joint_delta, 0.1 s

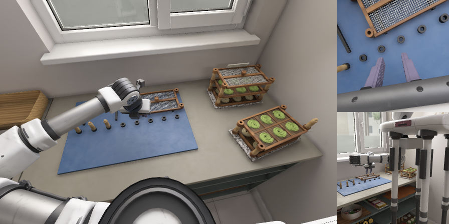R joints -75 92 91 132 104 73 133, 672 34 888, 36 -9 -93, -22 -98 1, 34. Torso joints 613. Base. Head -10 50. Camera 245 -14 1399, 63 -11 -77, -18 -98 0

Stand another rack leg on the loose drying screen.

R446484508459499484570500 T504 B500500500
